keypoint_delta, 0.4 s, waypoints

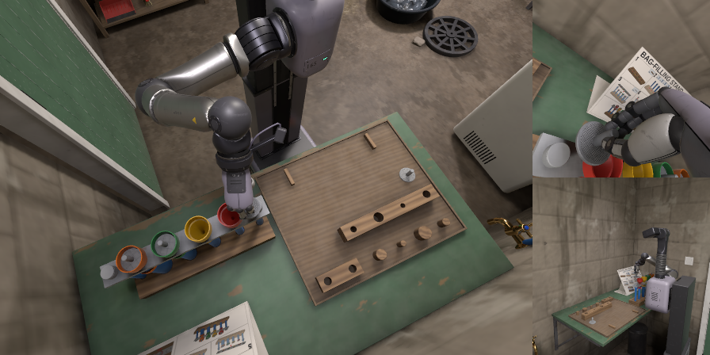R -58 560 155, 0 100 0, 1 0 -100, 4, tips 13 29 104, 20 47 106, 5 45 104, -8 35 48. Base. Camera 869, -3 93 36, 100 3 0

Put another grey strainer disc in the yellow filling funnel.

R397496466503501497494501507t502511497i498491496m500497498r500501499 B500500500
